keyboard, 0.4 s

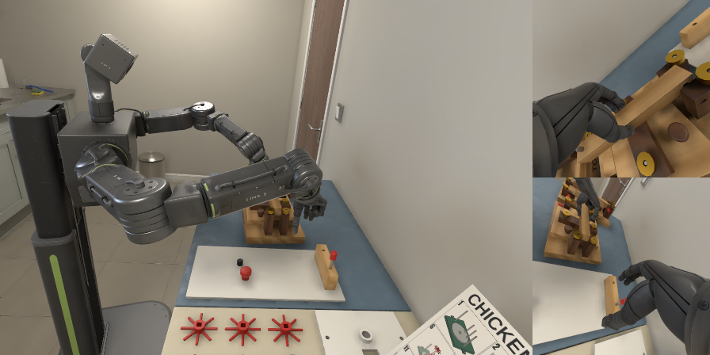R 129 398 637, 0 100 0, 52 0 85, 66, tips 13 0 104, 20 78 105, 5 78 105, -8 33 56, -17 32 50. L 71 494 969, 0 100 0, -99 0 -14, 22, tips 13 -21 104, 20 -56 105, 5 -56 105, -9 -35 47, -18 -35 43. Base. Camera 1469, 4 41 91, 100 -10 0

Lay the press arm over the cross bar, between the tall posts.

L> f10 x15
